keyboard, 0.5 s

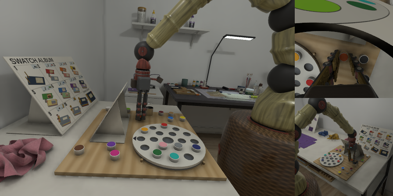R -16 257 602, 0 100 0, -28 0 96, 27. Base. Camera 299, 2 28 96, 100 -8 0

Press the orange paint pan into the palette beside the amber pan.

> r14 x10
